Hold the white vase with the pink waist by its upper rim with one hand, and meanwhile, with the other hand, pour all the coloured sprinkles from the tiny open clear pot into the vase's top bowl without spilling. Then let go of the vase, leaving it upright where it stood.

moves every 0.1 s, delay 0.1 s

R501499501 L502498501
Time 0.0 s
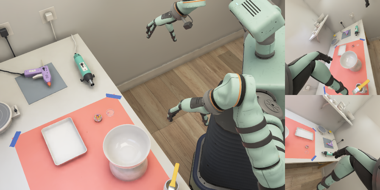C552 R519700476500600500403500523081t513490603i518589604m503590605e576660538 L535688375500600500597500477081t513510603i518411604m503410605e590697331

hold
R502498501 L501499501
L499501500
L498502500501499500500
L498503500e496505499
L497505501501499499500e494507499
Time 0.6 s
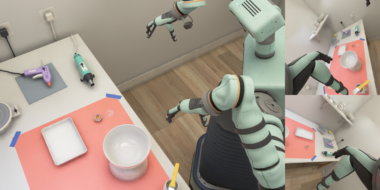C552 R519700476500600500403500523081t513490603i518589604m503590605e576659538 L534689375500600501598500478081t513510603i518411604m503410605e590698331

L494507501502499499500e495507499
L493509501502499499500e494509499
L492510501502500499500e494509499
L491511502502500499500e493510499
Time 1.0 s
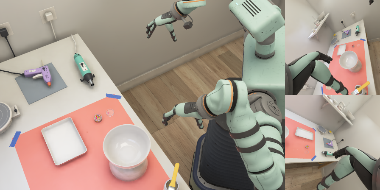C552 R519700476500600500403500523081t513490603i518589604m503590605e576659538 L531693375502600503598499479081t513510603i518411604m503410605e588701330

L489512503503499499500e491511499
L488513505e488511500
L487514507502500499500e488509501
L486515509502501499500e488510501
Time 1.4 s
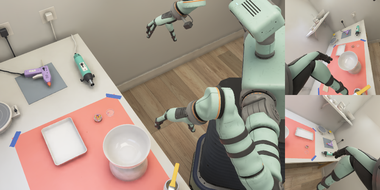C552 R519700476500600500403500523081t513490603i518589604m503590605e576659538 L525699376504600507598498480081t513510603i518411604m503410605e584706330

L485515511502501499500e485511502
L484515514502502499500e483510503
L483516516501502499500e482508504
L483515518500502499500e481507505
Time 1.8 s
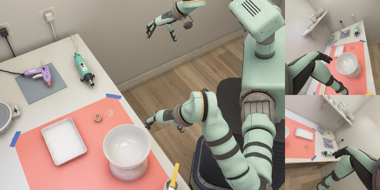C552 R519700476500600500403500523081t513490603i518589604m503590605e576659538 L518707381506599510597496478081t513510603i518411604m503410605e577710331

L484514520500503500500e480507506
L484513522500503500500e480504507
L484512524499504500500e480500508
L486511524498504501500e479499510
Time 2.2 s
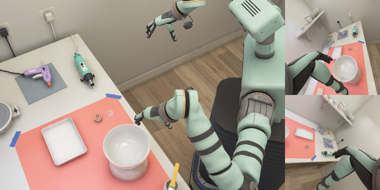C552 R519700476500600500403500523081t513490603i518589604m503590605e576659538 L510714389508599510596495474081t513510603i518411604m503410605e569712334

L487510525497504501500e479499510
L488509525497504502500
L489506524496504502500e481494511
L491506523495504502500e483489512
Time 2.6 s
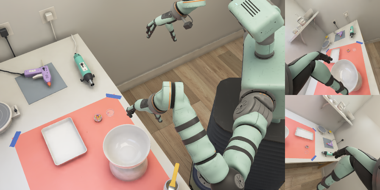C552 R519700476500600500403500523081t513490603i518589604m503590605e576659538 L503719399508600504595494468081t513510603i518411604m503410605e560710338

L492504522495504503500e486488511
L493504520495503504500e488487511
L493502517495503504500e490487510
L495501514494502504500e491487510
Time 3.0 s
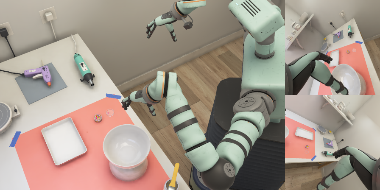C552 R519700476500600500403500523081t513490603i518589604m503590605e576659538 L498722408504600496593495463081t513510603i518411604m503410605e554704343

L496501511494502504500e494485509
L497499509495502504500e497484508
L497499507495501504500e498485507
L497499505494501503500e498486507
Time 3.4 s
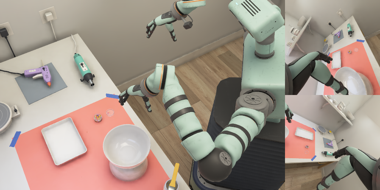C552 R519700476500600500403500523081t513490603i518589604m503590605e576659538 L495723413498599487592496461081t513510603i518411604m503410605e552697346

L498498503495501503500e500486506
L499498501496500503500e501489504
L499497500496500504500e501490504
L499497499496500503500e502489504
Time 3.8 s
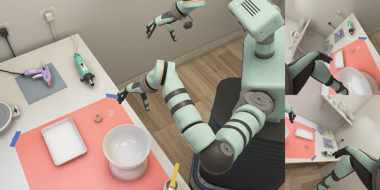C552 R519700476500600500403500523081t513490603i518589604m503590605e576659538 L494723414493598479592498460081t513510603i518411604m503410605e552691349

L500497499497500502500
L500497499497500502500e501493503
L500497499498499502500e502493502
L501497499499499502500e501495502
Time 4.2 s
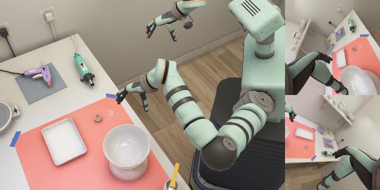C552 R519700476500600500403500523081t513490603i518589604m503590605e576659538 L493722413490596474592499460081t513510603i518411604m503410605e554687349

L501498499499500501500e500497502
L501498500
hold
hold
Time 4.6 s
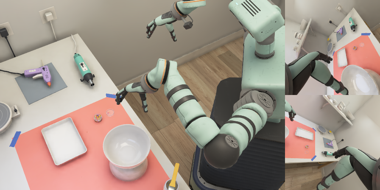C552 R519700476500600500403500523081t513490603i518589604m503590605e576659538 L492722412488596473592500461081t513510603i518411604m503410605e555686350

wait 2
L503497501
hold
L502497501
hold
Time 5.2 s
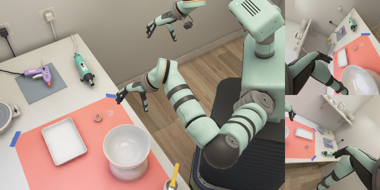C552 R519700476500600500403500523081t513490603i518589604m503590605e576659538 L493722412488596473592500461081t513510603i518411604m503410605e555686350

hold
hold
L495504508498501501500t500497501i500502501m500501500
L487511515497501501500t500488503i500508502m500505501
L479517521496502502500t500499500i500502500m500501500
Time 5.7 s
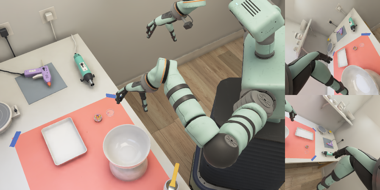C552 R519700476500600500403500523081t513490603i518589604m503590605e576659538 L492722414488595472592500460081t513510603i518411604m503411605e553685351

L475521526496503502500t500487502i500509502m500506500
L472525528495503503500t500502499i500500499m500501499
L471527529495504504500t500497501i500503501m500501500
L472529530495504503500t500486501i500510501m500504501
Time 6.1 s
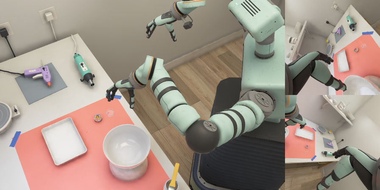C552 R519700476500600500403500523081t513490603i518589604m503590605e576659538 L480732424485593466590499457071t513500605i518419606m504416605e542686362

L472531529495503503500t500499499i500502499m500505500
L472533528495504504500t500494500i500504500m500504500
L474535527496504504500t500509498i500495498m500500499e477518535
L476537525496504504500t500503500i500499500m500501500
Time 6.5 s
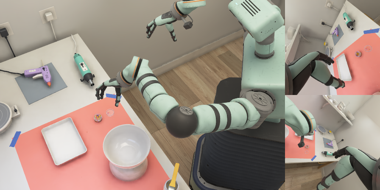C552 R519700476500600500403500523081t513490603i518589604m503590605e576659537 L467746436479589459588499452062t513496606i518423606m504419605e530692377

L477538523496503504500t500492500i500507500m500504500
L479541520496503504500t500501499i500502500m500502500
L483543518496503504500t500500499i500502500m500505500
L488542513497503503500t500503499m500501500
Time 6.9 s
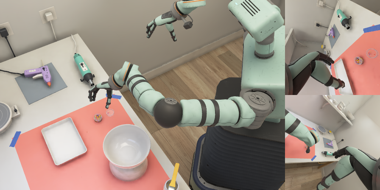C552 R519700476500600500403500523081t513490603i518589604m503590605e576659538 L456764446473585454586499448058t513494605i518426606m504422605e522702391

L492538509498503502500t500489500i500508500m500505500
L496530505499502502500t500499500i500501500m500502500
L499521502499501502500t500488500i500506500m500505500e498514511
L501510500t500504500i500496500m499500500
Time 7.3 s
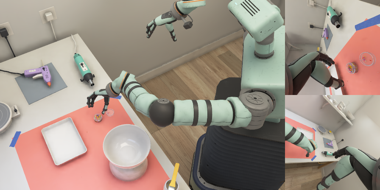C552 R519700476500600500403500523081t513490603i518589604m503590605e576659538 L451781450470582452584499445052t513492605i518429606m504425605e519714399

Lm500499500
hold
R501499500
hold
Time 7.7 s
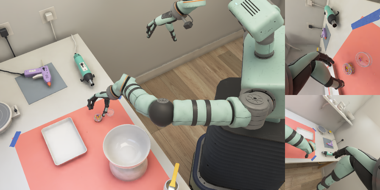C552 R519700476500600500403500523081t513490603i518589604m503590605e576659538 L451784450468582452584500445056t513495605i518426606m503425605e519715400

hold
hold
L501498499
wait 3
L500507500i500499500m500501500
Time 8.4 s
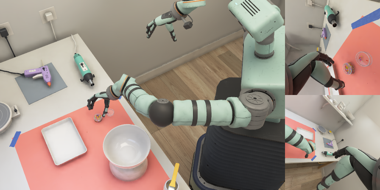C552 R519700476500600500403500523081t513490603i518589604m503590605e576659537 L451784450468582452584500445058t513496605i518426606m504425605e519715400

L500516500t500496500i500502500m500502500
L500517500t500501500i500498500m499500500
L501515500t500497500i500501500m500501500
L501512500t500500499m500502500
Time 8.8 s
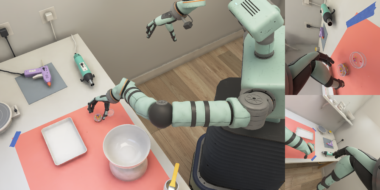C552 R519700476500600500403500523081t513490603i518589604m503590605e576659537 L451791450469582452584500445056t513495605i518425606m503426605e519719401

L501509500t500498500i500503500m500504500
L502507500t500498500m500503500
L501505500t500498500i500503500
L501502500t500497500i500500499
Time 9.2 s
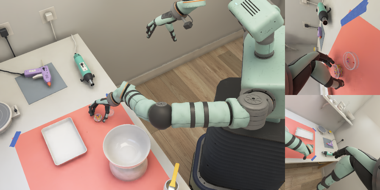C552 R519700476500600500403500523081t513490603i518589604m503590605e576659537 L451796450468582452584500445052t513493605i518428606m503429605e519723402

Lt500493500i500503500m500502500
Lt500501500i500499500m500501500
Lt500499500i500503500m500503500
Lt500496500i500505500m500505500
Lt500496500i500504500m500505500
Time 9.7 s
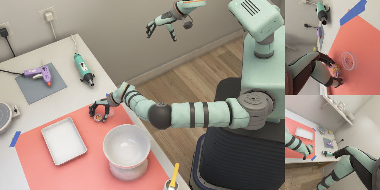C552 R519700476500600500403500523081t513490603i518589604m503590605e576659537 L451796450468582452584500445048t513490605i518429606m503431605e519723402

Lt500496500i500505500m500505500
Lt500496500i500505500m500505500
Lt500496500i500505500m500505500
Lt500496500i500505500m500505500
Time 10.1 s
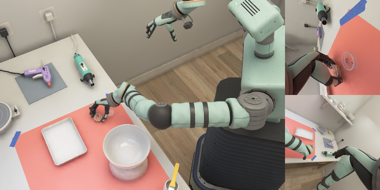C552 R519700476500600500403500523081t513490603i518589604m503590605e576659538 L451796450468582452584500445037t513485605i518435606m503437605e519723402

Lt500501500i500506500m500501500
Lt500497499i500502499m500501499
Lt500491498i500505499m500503499
Lt501487498i500506499m500504499
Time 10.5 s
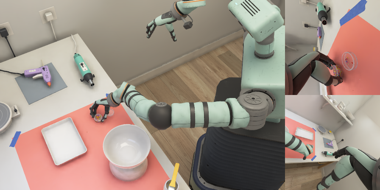C552 R519700476500600500403500523081t513490603i518589604m503590605e576659537 L451796450468582452584500445034t513486605i518439606m503440605e519723402

Lt500492499i500504499m500503499
L501497500t500492499i500505499
L501493500t500491499
L501488500i499506499
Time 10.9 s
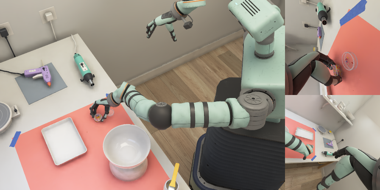C552 R519700476500600500403500523081t513490603i518589604m503590605e576659537 L451796450468582452584500445031t513484604i518439605m503440605e519723402

L502480500m500503500
L502472500t501490498
L501467500e501481497
L501464500i500507499m501504499e501479498
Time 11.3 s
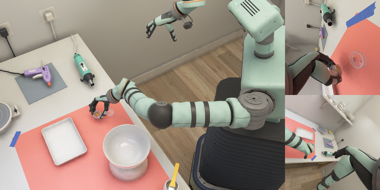C552 R519700476500600500403500523081t513490603i518589604m503590605e576659537 L451788450468582452584500445031t512483605i518439605m503440605e519719400

L501467500t501490498e502482498
L501473500
L501483500t501489498m500504499
hold
